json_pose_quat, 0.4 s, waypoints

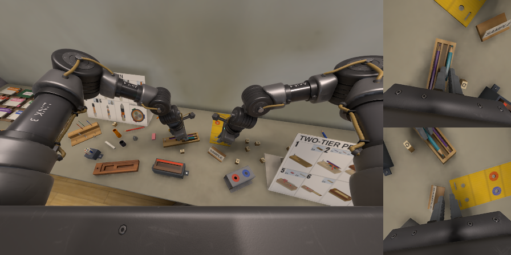R 460 -142 98, 15 23 -96, 96 -28 8, 14. L 495 33 57, 6 -29 -95, -98 -21 0, 9. Base. Head 0 54. Camera 124 0 658, 59 0 -81, 0 -100 0
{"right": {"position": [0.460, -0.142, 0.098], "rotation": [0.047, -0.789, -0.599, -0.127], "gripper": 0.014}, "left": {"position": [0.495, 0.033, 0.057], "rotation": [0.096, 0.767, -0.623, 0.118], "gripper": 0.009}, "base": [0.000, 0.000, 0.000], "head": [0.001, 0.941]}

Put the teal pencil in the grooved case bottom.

{"right": {"rotation": [0.048, -0.788, -0.600, -0.130]}, "left": {"position": [0.497, 0.032, 0.043], "rotation": [0.096, 0.771, -0.618, 0.117], "gripper": 0.006}, "base": [0.000, 0.000, 0.001], "head": [0.001, 0.940]}
